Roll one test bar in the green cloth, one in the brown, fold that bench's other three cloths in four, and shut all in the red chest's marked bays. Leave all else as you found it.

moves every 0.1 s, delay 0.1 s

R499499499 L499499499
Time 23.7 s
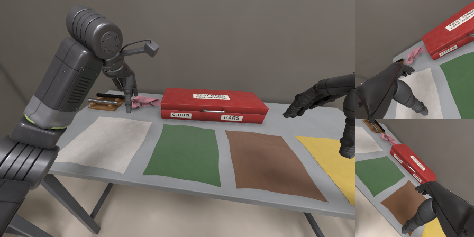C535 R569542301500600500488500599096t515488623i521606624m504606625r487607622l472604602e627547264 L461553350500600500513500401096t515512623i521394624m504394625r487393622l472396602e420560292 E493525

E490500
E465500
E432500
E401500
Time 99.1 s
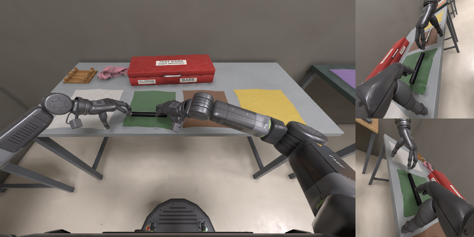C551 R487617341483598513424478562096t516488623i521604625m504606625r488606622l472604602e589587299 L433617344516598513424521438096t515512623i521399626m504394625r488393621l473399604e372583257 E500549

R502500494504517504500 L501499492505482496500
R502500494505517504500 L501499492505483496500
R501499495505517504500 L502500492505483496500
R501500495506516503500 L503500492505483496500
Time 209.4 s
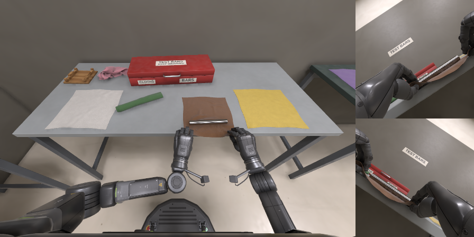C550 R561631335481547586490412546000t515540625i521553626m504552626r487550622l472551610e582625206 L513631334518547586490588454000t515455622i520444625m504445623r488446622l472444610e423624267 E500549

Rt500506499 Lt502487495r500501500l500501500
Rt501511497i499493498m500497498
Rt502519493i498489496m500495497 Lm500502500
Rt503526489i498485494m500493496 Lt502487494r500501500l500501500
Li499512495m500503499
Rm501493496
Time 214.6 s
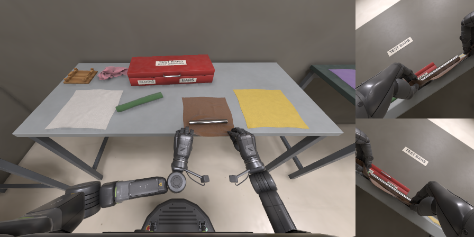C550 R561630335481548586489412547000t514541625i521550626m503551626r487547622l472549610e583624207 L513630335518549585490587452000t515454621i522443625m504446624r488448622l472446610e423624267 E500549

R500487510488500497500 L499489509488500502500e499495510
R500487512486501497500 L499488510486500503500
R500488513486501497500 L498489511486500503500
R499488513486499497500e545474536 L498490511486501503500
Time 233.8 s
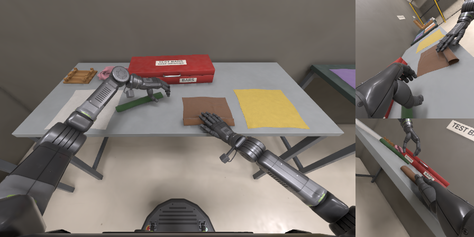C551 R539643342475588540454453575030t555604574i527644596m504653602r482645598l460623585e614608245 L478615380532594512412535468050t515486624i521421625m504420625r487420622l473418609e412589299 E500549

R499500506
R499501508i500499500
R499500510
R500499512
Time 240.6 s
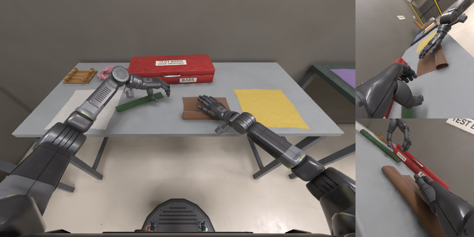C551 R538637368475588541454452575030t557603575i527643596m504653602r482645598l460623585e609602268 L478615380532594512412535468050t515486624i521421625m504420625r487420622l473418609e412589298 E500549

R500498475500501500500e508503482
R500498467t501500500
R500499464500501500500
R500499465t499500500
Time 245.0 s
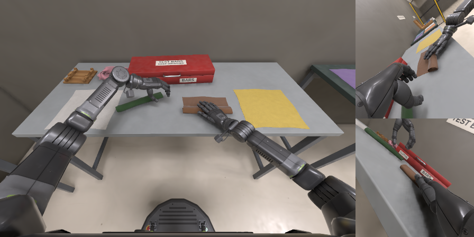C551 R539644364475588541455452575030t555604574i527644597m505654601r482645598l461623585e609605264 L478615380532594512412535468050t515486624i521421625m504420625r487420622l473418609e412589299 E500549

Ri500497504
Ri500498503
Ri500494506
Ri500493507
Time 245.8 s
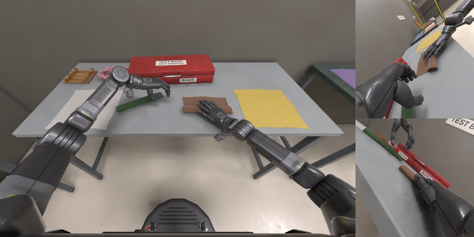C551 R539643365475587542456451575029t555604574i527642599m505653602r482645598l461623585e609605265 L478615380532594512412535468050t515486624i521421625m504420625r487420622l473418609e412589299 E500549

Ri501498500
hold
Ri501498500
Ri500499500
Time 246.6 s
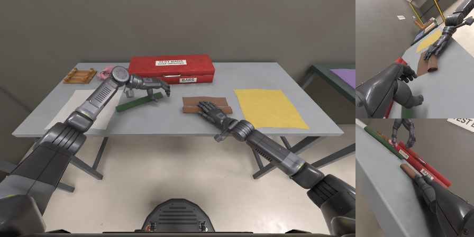C551 R539644364476588541455452576029t555604574i527642597m505653602r482645598l461623585e609605264 L478615380532594512412535468050t515486624i521421625m504420625r487420622l473418609e412589298 E500549

R500496499
R500492499i500498502
R499488500i500500501
R499486500i500501500
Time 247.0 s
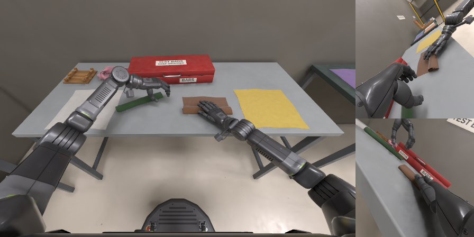C551 R539642364476588541455453576028t555604574i527641598m505653602r482645598l461623585e609605264 L478615380532594512412535468050t515486624i521421625m504420625r487420622l473418609e412589298 E500549

R500489497i500502499
R500493492
R499496487
R499497483
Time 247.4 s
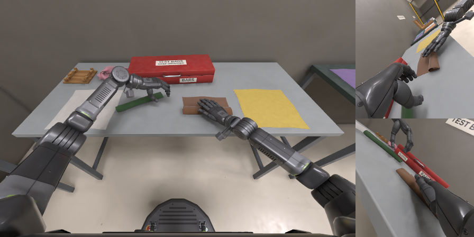C551 R539639362476588541455453576030t555604574i527644597m505653602r482645598l461623585e610603264 L478615380532594512412535468050t515486624i521421625m504420625r487420622l473418609e412589298 E500549

R500498483
R500499486
R500501490
R499505495
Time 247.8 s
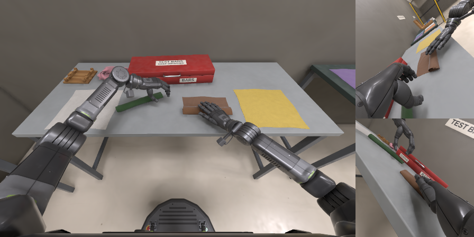C551 R539638356476588541455452576030t555604574i527644597m505653602r482645598l461623585e612604259 L478615380532594512412535468050t515486624i521421625m504420625r487420622l473418609e412589299 E500549

R499508499
R499510499
R500508500
R500504502
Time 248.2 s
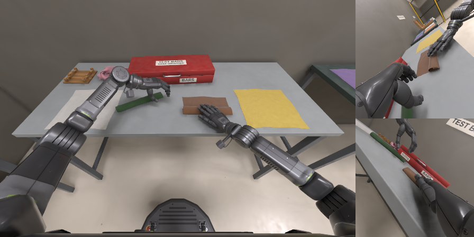C551 R539642355476588541455453576030t555604574i527644597m505653602r482645598l461623585e612606257 L478615380532594512412535468050t515486624i521421625m504420625r487420622l473418609e412589298 E500549

R499501504
R499500507l499499501
R500500510
R500500512i499499500
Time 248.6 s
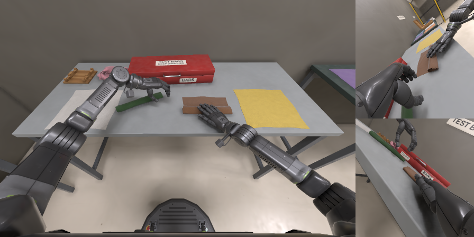C551 R539643358476588541455452575030t555604574i527645596m505653602r482645598l460623585e611606259 L478615380532594512412535468050t515486624i521421625m504420625r487420622l473418609e412589299 E500549

R499501514
R499501515
R500500515i500497503
R500500515i500498502
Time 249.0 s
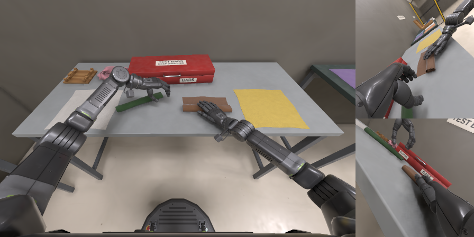C551 R539644365475588541455452575031t555604574i526645594m505653602r482645598l460623585e609605264 L479615380532594512412535468050t515486624i521421625m504420625r487420622l473418609e412589299 E500549

R500500515i500497504
R500499514
R499498512
R500498511500501500500i501500500
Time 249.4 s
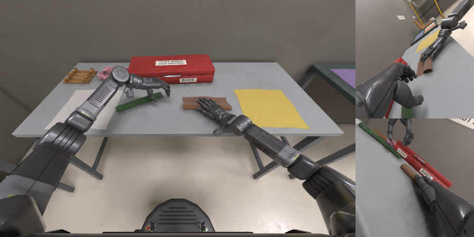C551 R539644371476588541455453576029t555604574i526642598m505653602r482645598l460623585e607603270 L478615380532594512412535468050t515486624i521421625m504420625r487420622l473418609e412589298 E500549

R500498508
R500498505i500501499
R499499503
hold
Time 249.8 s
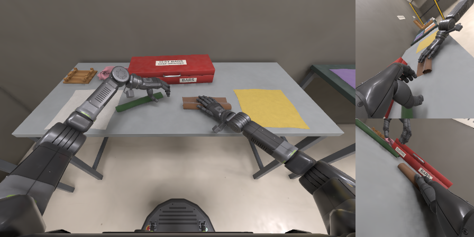C551 R539644375476588541456453576029t556604574i527643597m505653602r482645598l460623585e606602273 L478615380532594512412535468050t515486624i521421625m504420625r487420622l473418609e412589298 E500549

hold
hold
hold
R500494499
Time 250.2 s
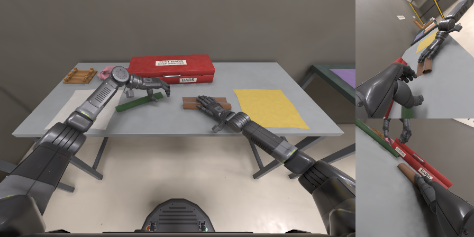C551 R539644375476588541456453576029t556604574i527643597m505653602r482645598l460623585e605602273 L478615380532594512412535468050t515486624i521421625m504420625r487420622l473418609e412589298 E500549

R500490499
R500487499
R500487498
R500491493
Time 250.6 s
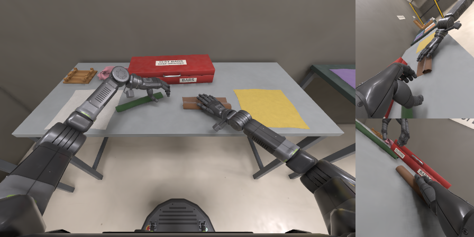C551 R539640375476588541456453576029t555604574i527643597m505653602r482645598l460623586e606601273 L478615380532594512412535468050t515486624i521421625m504420625r487420622l473418609e412589298 E500549

R500495487
R500497479
R500498475
R499499477
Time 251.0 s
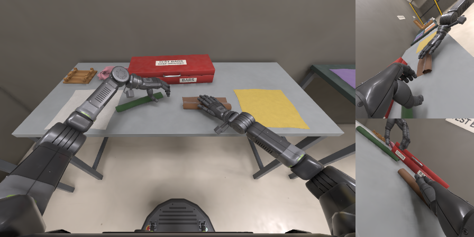C551 R539638368476588541456453576029t555604574i527643597m505653602r482645598l460623586e608602269 L478615380533594512412535468050t515486624i521421625m504420625r487420622l473418609e412589298 E500549

R499500483
R499503491
R500507496
R500509499
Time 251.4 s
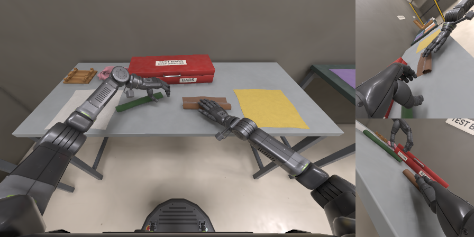C551 R539640363476588541456453576029t555604574i527643597m505653602r482645598l460623586e610604263 L478615380532594512412535468050t515486624i521421625m504420625r487420622l473418609e412589298 E500549

R499509500
R499506501
R499502502
R500501505l501500500
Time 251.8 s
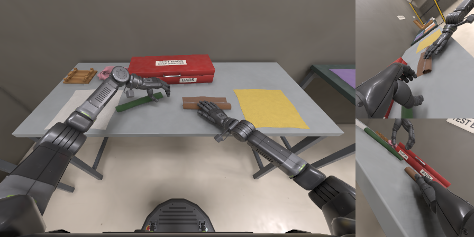C551 R539643363476588541456452576029t555604574i527643597m505653602r482645598l460623585e609605263 L479615380532594512412535468050t515486624i521421625m504420625r487420622l473418609e412589298 E500549

R500501508
R500501511
R500501514
R499501515i500497503
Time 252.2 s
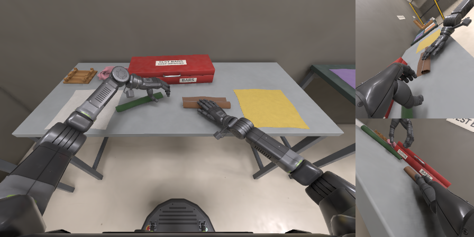C551 R539643368476588541456452576031t555604574i527646594m505653602r482645598l460623585e608604267 L478615380532594512412535468050t515486624i521421625m504420625r487420622l473418609e412589299 E500549

R499500515i500497504
R500500515i500496505
R500499515
R499499514i500497504
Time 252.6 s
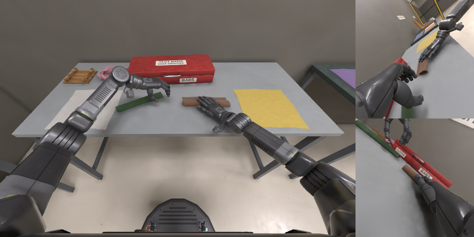C551 R539644374476588541456452576030t555604574i527644596m505653602r482645598l460623585e606602272 L479615380532594512412535468050t515486624i521421625m504420625r487420622l473418609e412589298 E500549

R499500514
R500499512
R500499510i500499501
R500499507
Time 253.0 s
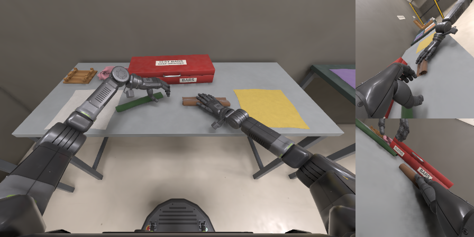C551 R539644380476588541456452576029t556604574i527642599m505653602r482645598l460623585e604600278 L478615380532594512412535468050t515486624i521421625m504420625r487420622l473418609e412589298 E500549

R500499504i500500499
Rt500499501i500501498
Ri500502498
hold
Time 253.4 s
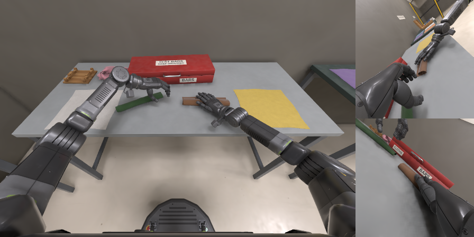C551 R539644382476588541456453576029t555604574i527642598m505653602r482645598l460623585e603598280 L478615380532594512412535468050t515486624i521421625m504420625r487420622l473418609e412589298 E500549

hold
R499494499
R499490499
R500487499
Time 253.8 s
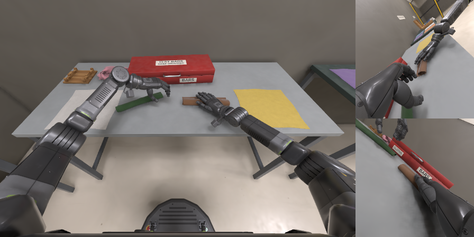C551 R539642382476588541456453576030t556604574i527643597m505653602r482645598l460623585e603598280 L478615380532594512412535468050t515486624i521421625m504420625r487420622l473418609e412589298 E500549

R500488498
R500491493
R500495487
R500498480
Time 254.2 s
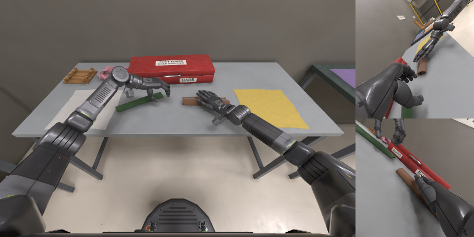C551 R539639380476588541456453576030t556604574i527643597m505653602r482645598l460623585e605598279 L478615380532594512412535468050t515486624i521421625m504420625r487420622l473418609e412589298 E500549

R500498476e510504484
R500498478e509502486
R499499484e505503489
R499503491e501503494
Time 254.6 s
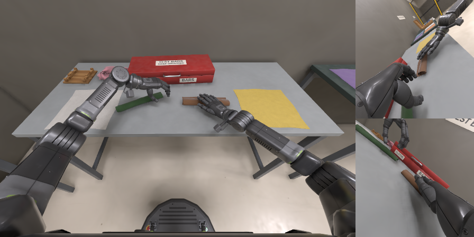C551 R539638371476588541456452576030t556603574i527643597m505653602r482645598l461623585e608600272 L478615380532594512412535468050t515486624i521421625m504420625r487420622l473418609e412589298 E500549

R500507496e499503498
R500509499e498503500
R499509499e497503500
R499506501e497502501
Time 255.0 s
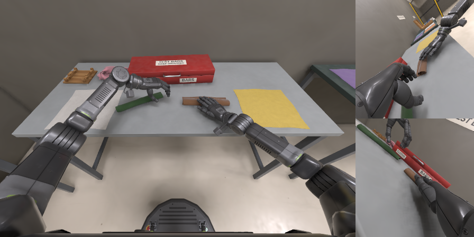C551 R539642370476588541456453576030t556603574i527643597m505653602r482645598l461623585e608602270 L479615380532594512412535468050t515486624i521421625m504420625r487420622l473418609e412589298 E500549

R499502503e497500503
R499501506e497498506
R500501508l500499501e497497509
R500501511e496496511
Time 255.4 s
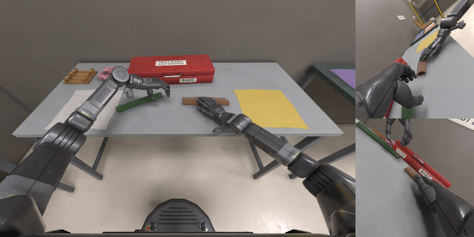C551 R539643373476588541456452576031t556603574i527645596m505654602r482645598l460623585e607601272 L478615380532594512412535468050t515486624i521421625m504420625r487420622l473418609e412589299 E500549

R500501513e495495512
R500500514i500497503l499499501e494494514
R499501515
R499501516i500496504
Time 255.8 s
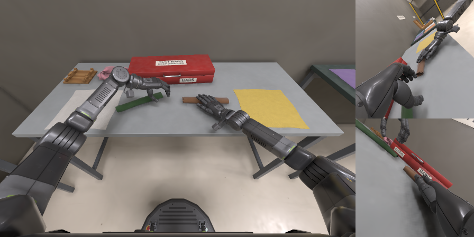C551 R539643378476588541456452576031t556603574i527646594m505653602r482645598l460622585e605600276 L478615380532594512412535468050t515486624i521421625m504420625r487420622l473418609e412589298 E500549

R500500515i500495505l500501500
R500500514
R499499513i500496504
R499499512i500497504l501500500
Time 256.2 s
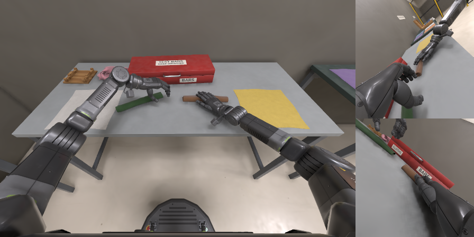C551 R539644385476588541456452576030t556603574i527642597m505653602r482645598l460623585e603596282 L478615380532594512412535468050t515486624i521421625m504420625r487420622l473418609e412589298 E500549

R500499510
R500499506i500499502
R500499503i500500501
R500499502
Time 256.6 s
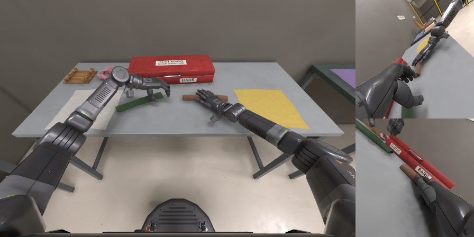C551 R539644389476588541456452576030t556603574i527642598m505653602r482645598l460623585e601593287 L478615380532594512412535468050t515486624i521421625m504420625r487420622l473418609e412589298 E500549

Ri500500501
R499500499
Ri501499500
Ri501500499
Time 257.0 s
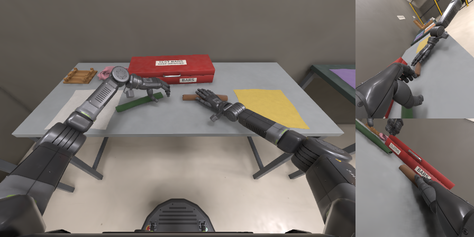C551 R539643390476588541456452576030t556603574i526644597m505653602r482645598l460623585e600592288 L478615380532594512412535468050t515486624i521421625m504420625r487420622l473418609e412589298 E500549

hold
R500501498i501500499 L499498500500498500500
R500499498i501500499 L497496500499495501500
R500496498i501500498 L494495500499490502500
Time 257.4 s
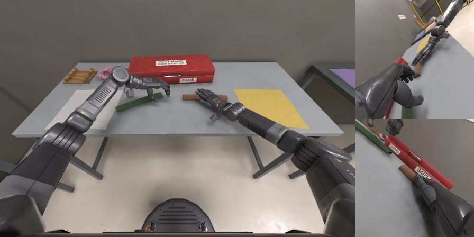C551 R539643390475588541456452576030t556603574i527643597m505653602r482645598l460623585e600592287 L478615380532594513413534466050t515486624i521421625m504420625r487420622l473418609e411589298 E500549

R500494498i501500498 L492493501499486502500
R500491499i501502496 L491493501498484502500e484494494
R499488499i500503496 L490493502498482503500
R499488499i500502497 L490494502498482503500
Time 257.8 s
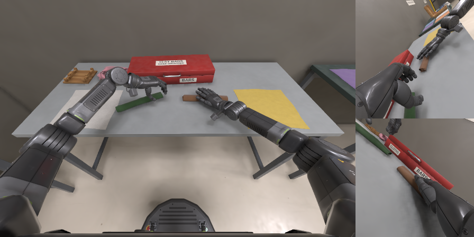C551 R539640390476588541456453576029t556603574i527642599m505653602r482645598l460623585e601592287 L475612381525595517421530447050t515486624i521421625m504420625r487420622l473418609e406588296 E500549

R500490499 L490496502498483503500
R500490498i500502497 L489496503498483502500
R500491497 L490498502498484502500
R501492495499501499500i500503497 L488499502497485503500
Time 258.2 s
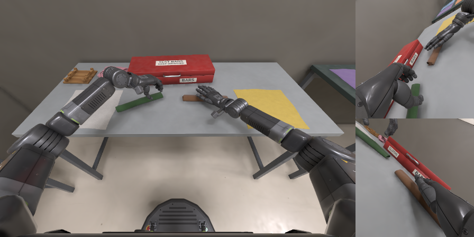C551 R539636389476588541456453576029t556603574i527641600m505653602r482645598l460623585e602591287 L470611383517597519436526427050t515486624i521421625m504420625r487420622l473418609e402585294 E500549

R501492493 L487499502496485502500
R502493491499502500500i500503496 L487499502496485502500
R502493490498502499500i500502497 L487500502497484502500
R502493488498503499500i500500499 L487500502497484502500
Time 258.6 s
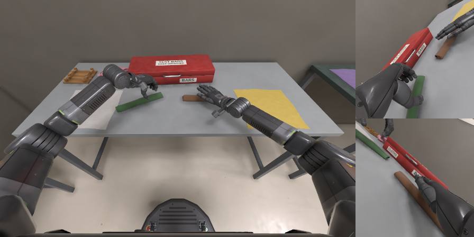C551 R540634386478589540457455578031t556603574i527644597m505653602r482645598l460623585e604592285 L464612384510598517454519413050t515486624i521421625m504420625r487420622l473418609e401585294 E500549

R502492488499503499500i500499501 L486500502496485502500
R502492487498503499500 L486500502496485502500
R502491487498503499500 L487500502496485501500
R501491487499503499500 L488500502496485501500
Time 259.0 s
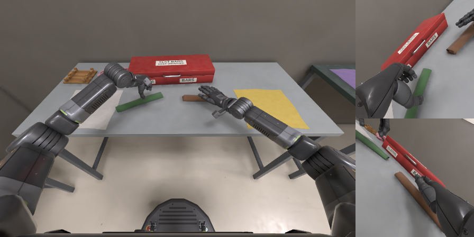C551 R541631381481590538460457581030t556603574i527643597m505653602r482645598l460623585e606593281 L458612385504599513475513404050t515486624i521421625m504420625r487420622l473418609e401584295 E500549

R500491487499503499500 L488500503497485501500t500502500i500498500m500499500r500498500l500499500
R499490485499503500500 L488502503497485501500
R497488483498504500500 L488503503497484500500t500502500i500498500m500498500r500498500l500498500
R496486482498505499500 L488504502497483500500t500502500i500498500m500497500r500498500l500497500
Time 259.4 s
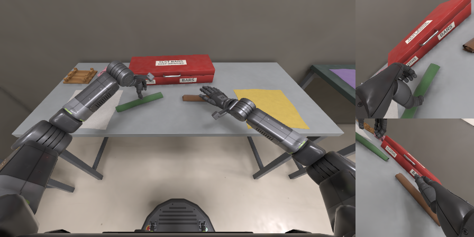C551 R541626374484591537464459584030t556603574i527643597m505653602r482645598l460623585e609595277 L452613387501600507501507400053t515487624i521419625m504419625r487418622l472417609e404584297 E500549

R494485480499505499500 L488505502497482500500m500498500l500498500
R493484478499505500500 L489507503497482500500t500503500i500497500m500497500r500497500l500498500e509498506
R493484478499505500500 L489507503497483500500t500502500i500498500m500499500r500498500
R494486481499505499500 L490507502498485500500t500504500i500496500m500497500r500496500l500498500
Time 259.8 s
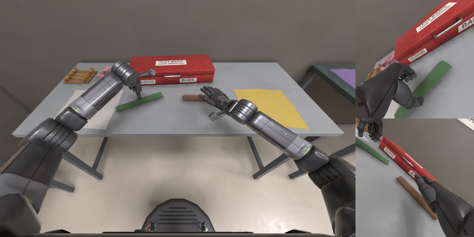C551 R539621367487592537470461587030t556603574i527643597m505653602r482645598l460623585e610596274 L447616388500600503525503403058t515490624i521416625m504416625r487416622l472414609e407584298 E500549

R494488483499504499500 L492506502498487499500t500502500i500499500m500499500r500499500
R494490486499503500500 L494504501499491499500t500504500i500496500m500496500r500496500l501499500
R496493491 L496502500499494500500
R498496495 Li500498500r500498500
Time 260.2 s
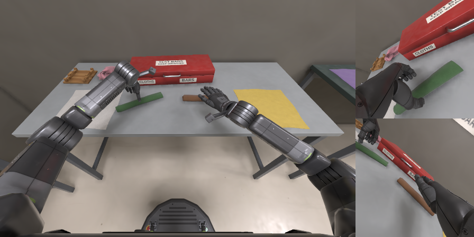C551 R536616360489592537475462589030t556603574i527643597m505653602r482645598l460623585e609597274 L444619389501600501541500409065t515493624i521413625m504413625r487412622l473412609e410584300 E500549

hold
hold
hold
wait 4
L500505499r500501500
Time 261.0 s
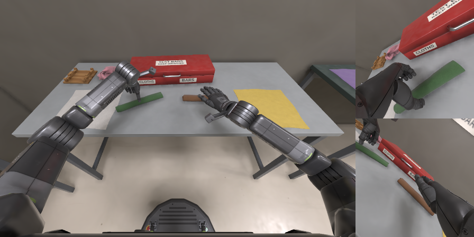C551 R536616360489593536475462589030t556603574i527643597m505653602r482645598l460623585e609597274 L444619389500600500542500409068t515494624i521412625m504412625r487411622l473412609e411584300 E500549

R500499499 L500511499t500499500i500501500m500501500
L501518499
L502521499m501500500r500501500l499499500
L502519499t500499500i500501500m500501500
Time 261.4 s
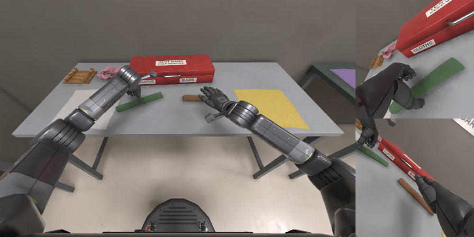C551 R536616360489593536475462589030t556603574i527643597m505653602r482645598l460623585e609597274 L444625389500600500542500409067t515494624i521413625m504413625r487412622l473412609e411586300 E500549

R500499499 L501513498r500501500
L501507498
hold
hold
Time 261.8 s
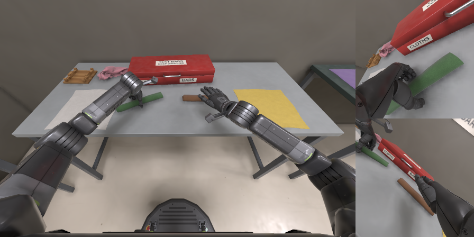C551 R536616360489593536475462589030t556603574i527643597m505653602r482645598l460623585e609597273 L445630389500600500542500409065t515493624i521413625m504413625r487413622l472411609e412589299 E500549

Lt500497500i500504500m500503500r500503500l500504500
Lt500494500i500506500m500505500r500505500l500505500
hold
Lt500495500m500501500
Lt501491500i500505500m500502500r500506500l500505500
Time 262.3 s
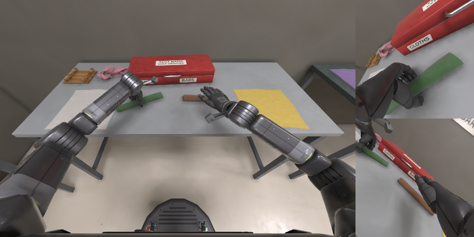C551 R536616360490593536475462589030t556603574i527643597m505653602r482645598l460623585e609597273 L445630389500600500542500409055t515488624i521419625m504417625r487417622l472416609e412589299 E500549

Lt501487499i500507500m500504500
Lt501487498i500508499m500505499
Lt500489498i500508499m500507499
Lt500495500m500505500r500506500l500507500
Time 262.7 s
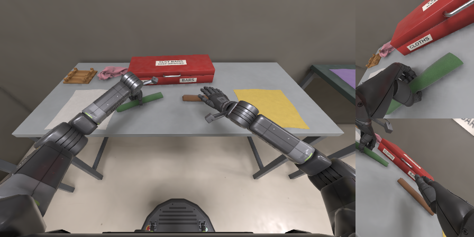C551 R536616360489593536475462589030t556603574i527643597m505653602r482645598l460623585e609597274 L445630389500600500542500409035t516474623i521427625m504422624r487423622l472420609e412589299 E500549

Lt500494499i500505500m500506500r500507500l500508500
Lt500493499i500505500m500505500r500507500l500507500
Lt500493499i500505500m500505500r500505500l501505500
Lt500493499i500506499m500504500r500504500l501504500
